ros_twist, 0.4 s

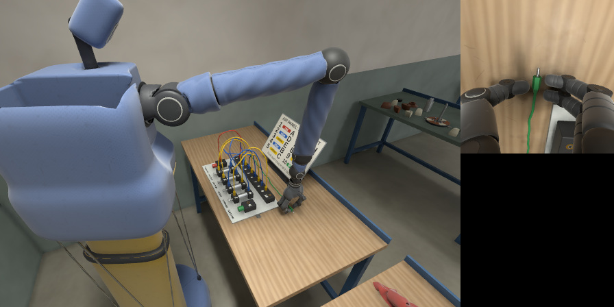R 154 -771 860, -1 0 -100, -37 93 0, 24, tips 0 -25 159, 15 22 160, -15 21 160. Base. Camera -715 -431 1847, 82 -1 -57, -3 -100 -2

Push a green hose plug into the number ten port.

twist: {linear: {x: 0.004, y: 0.001, z: -0.008}, angular: {x: 0.01, y: 0.00, z: -0.04}}
gripper: {position: 0.025}
thumb: {thumb_x: 0.000, thumb_y: 0.003, thumb_z: 0.000}
index: {index_x: 0.000, index_y: 0.000, index_z: 0.000}
middle: {middle_x: 0.000, middle_y: 0.000, middle_z: 0.000}
cmd_vel: {linear: {x: 0.000, y: 0.000}, angular: {z: 0.000}}
